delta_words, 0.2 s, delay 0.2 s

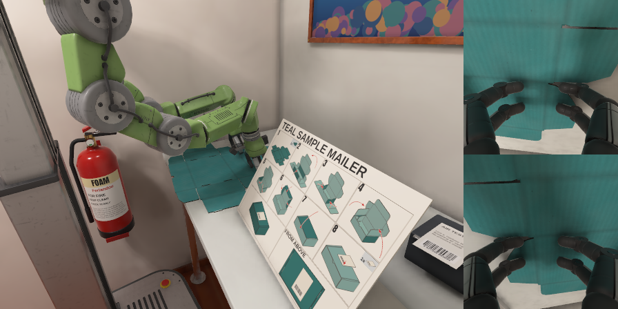R 75 483 888, 17 97 15, -30 -10 95, 48, tips 18 -32 132, 18 32 131, -18 32 131, -18 -32 131. L 14 483 1073, 23 97 -2, -31 9 95, 49, tips 18 33 132, 18 -32 131, -18 -32 131, -18 32 131. Base. Camera 490, -3 42 91, 100 7 0

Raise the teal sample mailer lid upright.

R left 34 down 3 near 29 cw 3 open 1t500499501i500500500m500500500r500500500 L left 22 down 2 near 25 cw 4 open 1t500501501i500500500m500500500r500500500 B500500500
